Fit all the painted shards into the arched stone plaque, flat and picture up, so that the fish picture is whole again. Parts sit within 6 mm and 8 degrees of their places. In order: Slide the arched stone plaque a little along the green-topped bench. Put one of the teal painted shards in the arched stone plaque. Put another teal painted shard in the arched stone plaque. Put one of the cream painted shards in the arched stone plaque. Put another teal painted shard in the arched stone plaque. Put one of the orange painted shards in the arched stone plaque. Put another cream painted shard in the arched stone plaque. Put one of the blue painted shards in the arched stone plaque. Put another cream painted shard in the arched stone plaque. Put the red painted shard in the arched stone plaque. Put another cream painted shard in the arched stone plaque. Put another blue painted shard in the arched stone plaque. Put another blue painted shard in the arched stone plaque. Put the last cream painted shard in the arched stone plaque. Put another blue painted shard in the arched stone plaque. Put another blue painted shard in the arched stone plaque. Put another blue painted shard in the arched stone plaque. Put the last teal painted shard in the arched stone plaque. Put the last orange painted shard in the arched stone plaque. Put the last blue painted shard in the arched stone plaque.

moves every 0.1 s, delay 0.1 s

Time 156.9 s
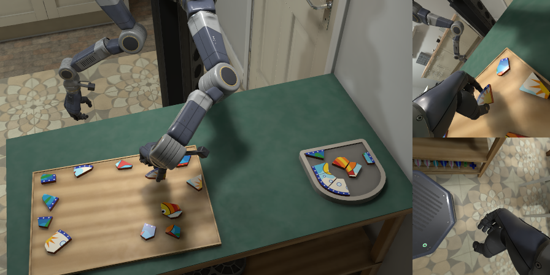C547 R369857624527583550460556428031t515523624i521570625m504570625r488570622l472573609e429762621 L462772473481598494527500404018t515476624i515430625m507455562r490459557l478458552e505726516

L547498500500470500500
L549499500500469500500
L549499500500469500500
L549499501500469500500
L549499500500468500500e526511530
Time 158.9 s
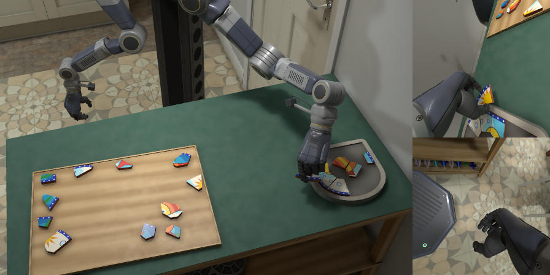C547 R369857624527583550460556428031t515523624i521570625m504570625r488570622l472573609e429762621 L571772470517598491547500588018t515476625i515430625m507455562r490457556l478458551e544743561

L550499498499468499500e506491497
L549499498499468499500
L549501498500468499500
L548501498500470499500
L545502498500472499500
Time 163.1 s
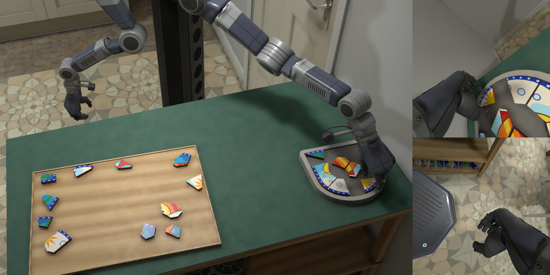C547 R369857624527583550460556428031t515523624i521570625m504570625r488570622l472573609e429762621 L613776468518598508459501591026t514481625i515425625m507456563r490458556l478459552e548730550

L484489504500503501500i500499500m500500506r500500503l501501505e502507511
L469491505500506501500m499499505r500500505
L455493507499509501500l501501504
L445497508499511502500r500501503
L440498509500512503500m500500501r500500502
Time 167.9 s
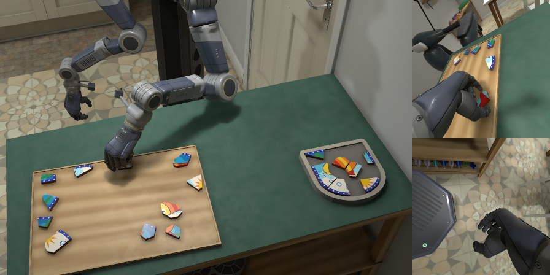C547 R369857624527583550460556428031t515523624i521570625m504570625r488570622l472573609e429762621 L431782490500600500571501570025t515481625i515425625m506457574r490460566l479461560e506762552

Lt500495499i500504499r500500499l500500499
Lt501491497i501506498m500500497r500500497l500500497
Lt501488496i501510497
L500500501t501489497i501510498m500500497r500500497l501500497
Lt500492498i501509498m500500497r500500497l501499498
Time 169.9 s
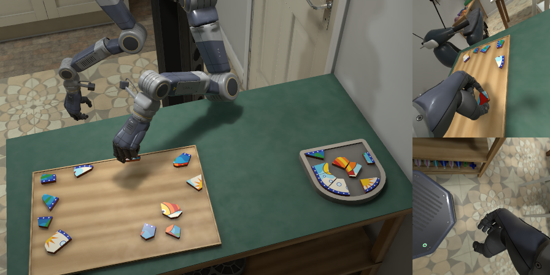C547 R369857624527583550460556428031t515523624i521570625m504570625r488570622l472573609e429762621 L441772488499600499565501576016t515474624i516431625m506456566r490459559l479460553e508761550

L559498494501485499500t501495500m500500501e510507525
L561500495501484499500t501494499i500506499m500501500e508506524
L562500496500484500500t501492499i500507499m500500499r499499499l500499499e504506523
L562500497500483500500t501491498i501508498m500500498r499499498e502505521
L562499497500483499500t501490498i501509498m500499498l500499498
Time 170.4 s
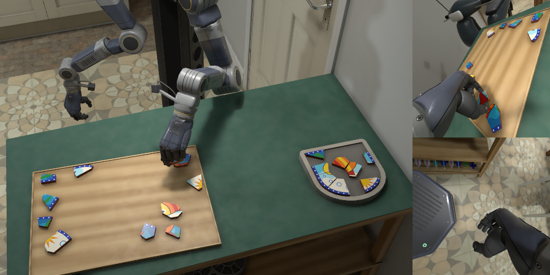C547 R369857624527583550460556428031t515523624i521570625m504570625r488570622l472573609e429762621 L474771485499600500540501592015t515474624i515431625m506456566r490458559l479459553e511765564

L562499498500484499500t501492498m500499498r500499498
L562499500500484499500t501496499i501504499
L562500501500483499500m500500501r500500501l500500501
L562500501500483500500m500501502
L562499501500483500500r500501502l500501502e512497502
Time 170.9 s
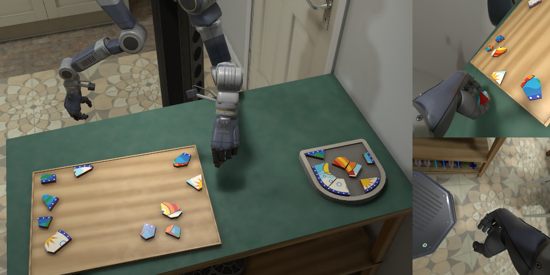C547 R369857624527583550460556428031t515523624i521570625m504570625r488570622l472573609e429762621 L508771484500600500509500600016t516474624i516431625m506455564r490458557l478459552e512766572

L562499502500483499500m500501502e515495501
L562499502500484499500m500500501e511495498
L562499502500484499500t500496499e507496493
L561499503500483499500t500495499
L561498503500483500500t500494499i500506499
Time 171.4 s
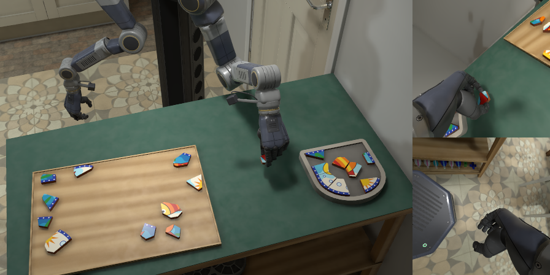C547 R369857624527583550460556428031t515523624i521570625m504570625r488570622l472573609e429762621 L542771485500600500478500598016t516474624i516431625m506456566r490458559l478460553e517764571

L562498504500483500500t500495499i500505499m500500499r500499499e514491490
L562499504500483499500t500494499i500506499l501500499e513491488
L561499504500483499500t500493499i501507499m500500499l501499499e516489490
L561499504500483499500t500492498i501508498m500499498r500500498
L561500505500483499500t500491498i501509498l500499499
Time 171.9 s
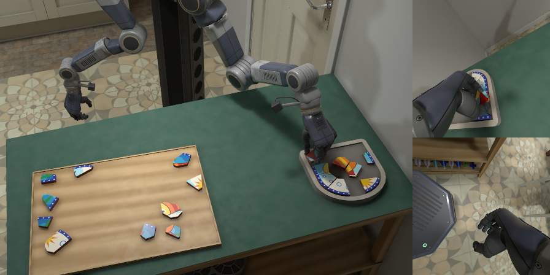C547 R369856624527583550460556428031t515523624i521570625m504570625r488570622l472573609e429762621 L576771486499600501448499585015t515474624i515432625m506456565r490458558l479459553e526759566

L560501504499484499500t501489498i501510498r500499498
L558502504499484499500m500500499l500500499
L552502504500485499500
L538502503500489499500i502511498
L524501502500493499500
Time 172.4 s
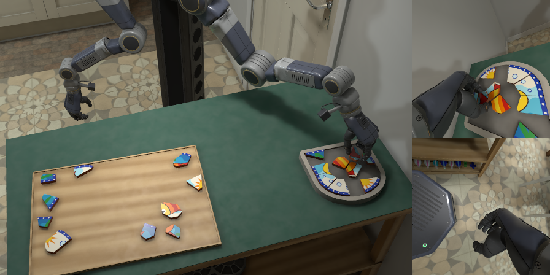C547 R369856624527583550460556428031t515523624i521570625m504570625r488570622l472573609e429762621 L607773488499600500426499567015t515473624i515431625m506455563r490457556l478458551e537749559

L511500501
L504499501t500494498i500507498
Lt501497499i500504499m500500501r500500501
Lm500501502r500501502l500500501
Lm500501503l501501502
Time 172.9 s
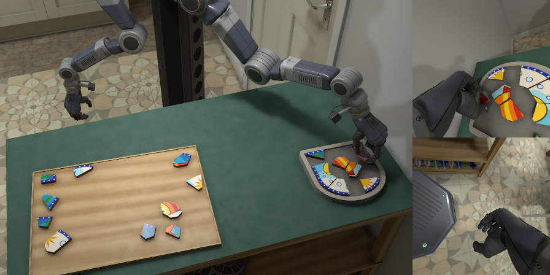C547 R369857624527583550460556428031t515523624i521570625m504570625r488570622l472573609e429762621 L611773488500600500423499564016t515474624i515432625m506455564r490457557l478458551e540746558

Lt500495499r500501502
hold
hold
hold
L499501501
L498502501499501500500
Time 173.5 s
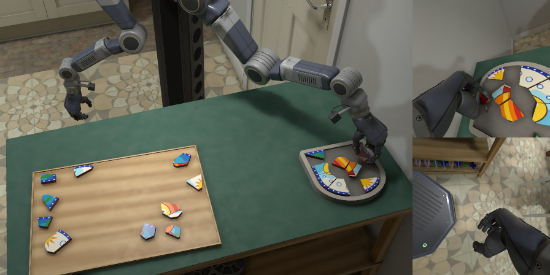C547 R369857624527583550460556428031t515523624i521570625m504570625r488570622l472573609e429762621 L611773488500600500423500564015t515474624i515432625m506456566r490458559l479460553e540746558

L498503502
L499504502500501500500
L499505501500501500500
L499505501
L499506501
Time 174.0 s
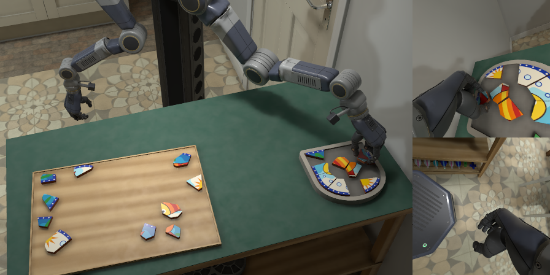C547 R369857624527583550460556428031t515523624i521570625m504570625r488570622l472573609e429762621 L611776488500600500424500565015t515474624i515432625m506456566r490458559l479460553e539747558

L500506501
L500504501
L500502501t500497499i500503499m500500501l500500501
Lt500499500i500501500m500500501l500500501
Lt500501500i500499500m500500499l500500499
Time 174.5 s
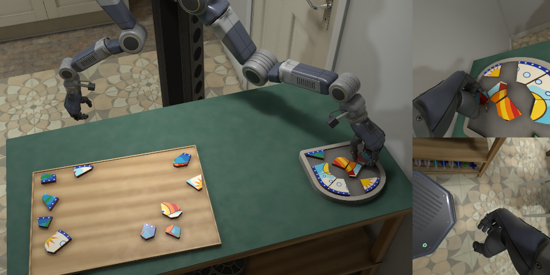C547 R369856624527583550460556428031t515523624i521570625m504570625r488570622l472573609e429762621 L611779488500600500424500565016t515474624i515431625m506456566r490458559l479460553e538747559

L499499501t500502500i500498500m500500499l500500499
Lt500503500i500497500e502499503
Lt500503500i500497500
Lt500503500m500500504r500500502l500500502
Lm500500506
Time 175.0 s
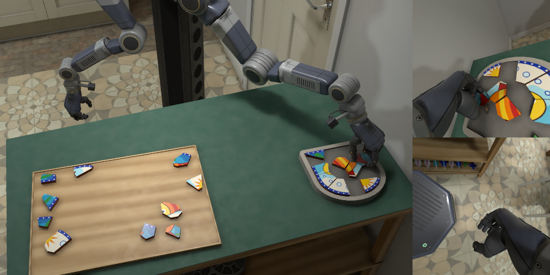C547 R369856624527583550460556428031t515523624i521570625m504570625r488570622l472573609e429762621 L611779488500600500424500565020t515477624i515428625m506456566r490458559l478460553e539747559

Lm500500506l501502503
Lm500500504r500500502l501502503
Ll501501503
Lm500500502r500500502l500500502
Lr500500502
Ll500500501
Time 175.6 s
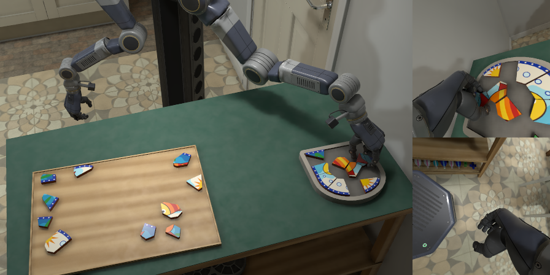C547 R369857624527583550460556428031t515523624i521570625m504570625r488570622l472573609e429762621 L611779488500600500424500565022t515479624i515427625m506457574r490458563l479461558e539747559

L500496501r500500502l500500501
L500492501r500501501l500500501
L500489502
L498488502t500505500i500496500r500501501
L495487501500504500500t500510500i500490500
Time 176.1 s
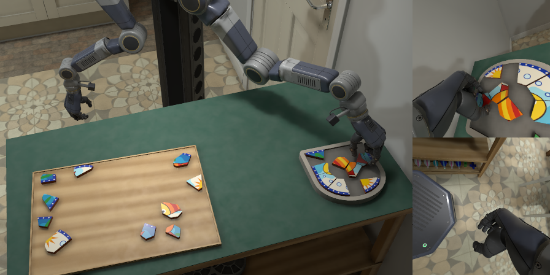C547 R369857624527583550460556428031t515523624i521570625m504570625r488570622l472573609e429762621 L611776488500600500424500565023t515479624i515427625m506456574r490459565l479461559e539747559

L490488499500509500500
L481491498500516500500i500495500
L471494498500522500500
L465496497500528500500
L462498496500531500500
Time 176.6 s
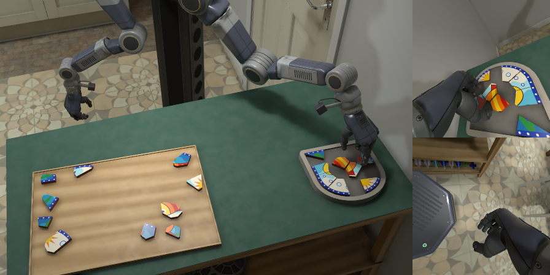C547 R369857624527583550460556428031t515523624i521570625m504570625r488570622l472573609e429762621 L601771487500600500445500584037t515489624i515418625m506456574r490460566l479461559e538748561

L461499496500532500500
L460500496500533501500
L460500495500533501500
L460499495500532501500e503498500
L461499496500532501500
